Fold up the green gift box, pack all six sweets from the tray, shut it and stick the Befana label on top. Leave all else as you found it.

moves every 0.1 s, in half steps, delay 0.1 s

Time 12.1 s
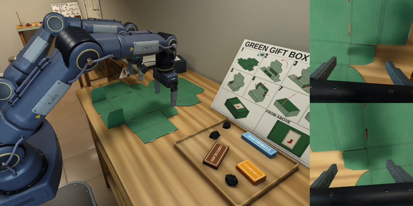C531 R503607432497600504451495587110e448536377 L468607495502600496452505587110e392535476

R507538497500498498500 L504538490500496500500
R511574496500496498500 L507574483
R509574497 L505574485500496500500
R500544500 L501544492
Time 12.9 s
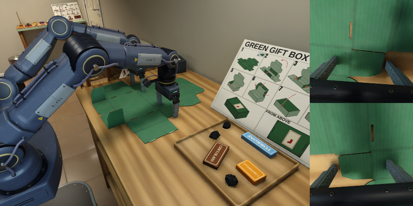C531 R505621432499600503449497586110e451540378 L469621492502600497449503586110e396539476

R487490516 L507490481
R490476510 L504476487
R490464510 L504464489
R489462514 L507462485
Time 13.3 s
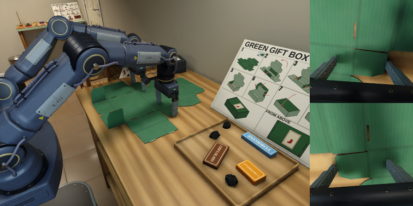C531 R504617434498600503450497586110e450539379 L470617490501600497449503586110e396538475

R487466516 L507466483
R490472512 L507472485496502497500
R501484492511500506500 L493484507491502494500
R515498470517500509500 L481498529486500489500
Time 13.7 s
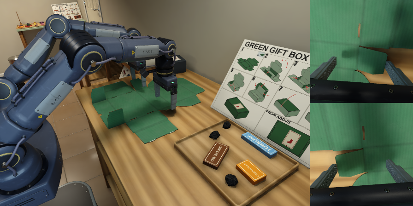C531 R503612435497600505450494586110e449538378 L471612490503600495450506586110e394536475

R515526470513500506500 L481526527487500492500
R501548492 L493548505
R492538513 L506540487
R486512520500500500486 L512510480500500500486
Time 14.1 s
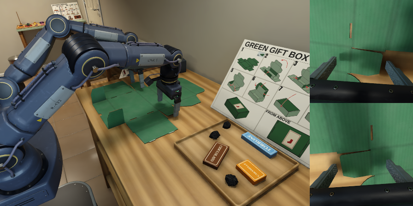C531 R505619432494599511450488586110e452540375 L469619492506599489450512586110e393538479

R484476522508500503500 L512476476493500495500
R489454516513500508466 L509456483487500492466
R486446520513500508500 L510446477489500492500
R479456529509498506460 L516454464491502494460
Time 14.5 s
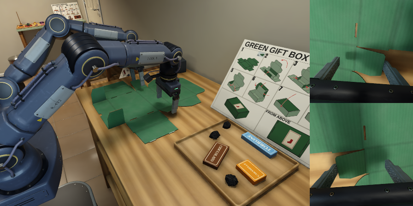C531 R503612435491598516451481585089e452538374 L471612489510598484450519585080e391536479

R478472531506498503467 L518470465494500497500
R478480533506500503466 L518482467494500497474
R476490534509500506500 L518490465491500494500
R476500534511500506491 L520500465487500492494
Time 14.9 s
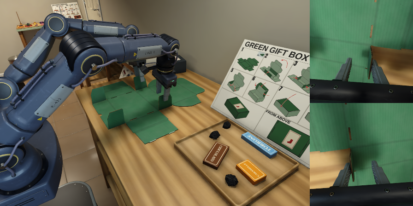C531 R498608443488597521451476584040e450538376 L475608482512597479451524584040e393536477

R481514529513500508500 L516514468485500491500
R483526528515500509500e519522493 L513526472485500491500
R486532522511500506500 L512532476491500494500
R487532518 L512532480
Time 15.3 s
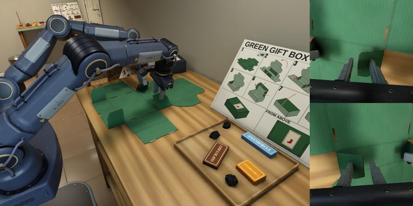C531 R495612448483594529452466581036e453541375 L479612476517594471452534581036e394539479

R488528512 L507528485
R493522507500500500508 L501522492500500498508
R496510501 L499512496
R498504500
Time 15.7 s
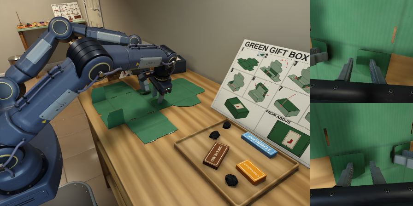C531 R494617451482594530452465581041e454542376 L480617474518594471453534581036e395540479

L498502500
hold
hold
R501500494498500500520 L495500505500500502521
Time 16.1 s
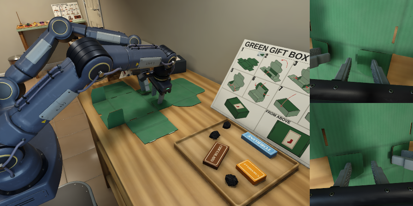C531 R494617451482594530452465581044e454542376 L480617474518594470453535581043e395540479

R507478485494500497500 L492478513505500505500
R515458474489500494500 L486458524511500508500
R520446465484500489500 L478446533517500509500
R516456452480500486540 L465454539522500512540
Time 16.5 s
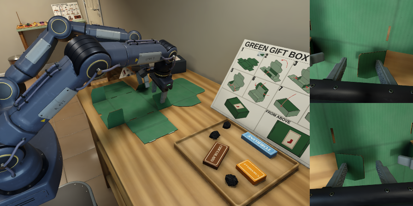C531 R496611447485596525451471582064e452541376 L478611477514596475452529583064e395539478

R491472436480500486540 L437472524520500512540
R464484417483500491532 L410486507517500509532
R457492405487500492500 L397494511513500506500
R473502400489500494500 L401500523511500506500
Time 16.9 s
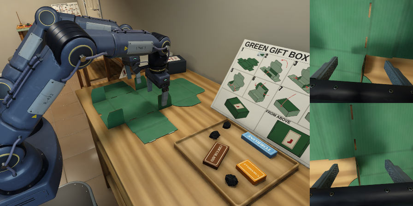C531 R492606430494599511449488585104e444528367 L461606482507599490450512586104e383526474

R491510399492500497500 L408508541507500507500
R504512395492500497500 L410512551505500505500
R508514394494500497500 L409514557506500503500
R507512402494500497500 L416512554506500503500
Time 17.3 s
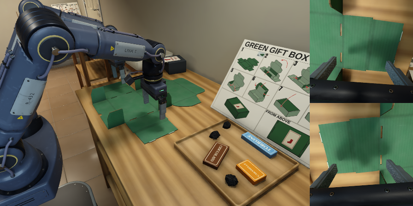C531 R491608411497600506449493586110e440523358 L444608491504600494450507586110e373521476

R503508438 L448506532
R500502478 L482502511502500502500
L498500502
R500498500
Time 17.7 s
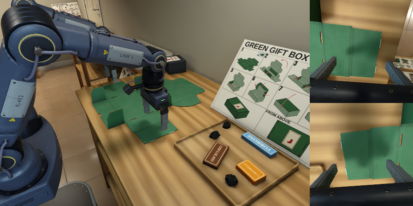C531 R492610400498600504449495586110e437521351 L435610497502600496450505586110e366519477

R498502500 L498502500
R496526499498502500500 L501526496e510512512
R496552501 L503552494
R497554504 L503556494
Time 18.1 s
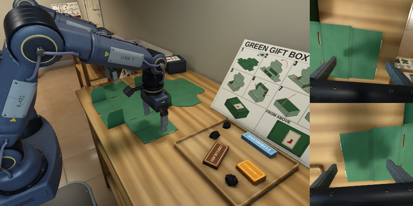C531 R492615400498600503450496586110e439522353 L435615497502600496450504586110e367521479

R496540501 L503542496
R495520503 L501520496
R495506505 L501506492
R492502511 L504502487
